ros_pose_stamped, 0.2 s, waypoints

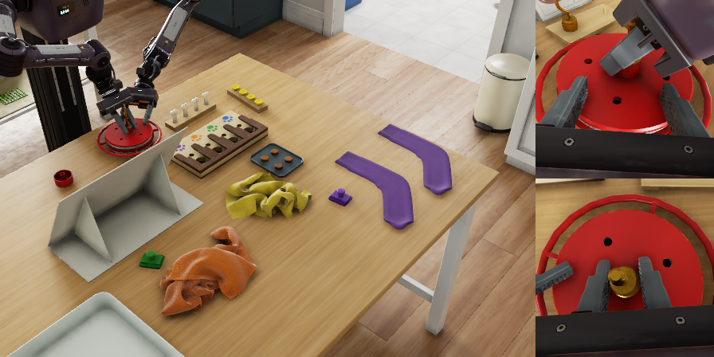R 461 -89 862, 57 -1 -82, -1 -100 1, 27. L 430 -46 857, 47 -80 -37, -86 -51 0, 72. Base. Camera 1961 -1112 2112, -50 58 -64, 76 65 0
right_pose: {position: {x: 0.4609, y: -0.0886, z: 0.8621}, orientation: {x: 0.954, y: -0.002, z: 0.300, w: 0.004}}
right_gripper: {position: 0.0271}
left_pose: {position: {x: 0.4302, y: -0.0458, z: 0.8571}, orientation: {x: 0.718, y: -0.411, z: 0.488, w: 0.279}}
left_gripper: {position: 0.0718}
base: {forward: 0.0000, left: 0.0000, turn_left: 0.000}

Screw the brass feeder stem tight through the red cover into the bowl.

right_pose: {position: {x: 0.4616, y: -0.0893, z: 0.8610}, orientation: {x: 0.951, y: -0.076, z: 0.299, w: 0.023}}
right_gripper: {position: 0.0000}
left_pose: {position: {x: 0.4282, y: -0.0427, z: 0.8432}, orientation: {x: 0.727, y: -0.417, z: 0.474, w: 0.269}}
base: {forward: 0.0000, left: -0.0001, turn_left: 0.000}
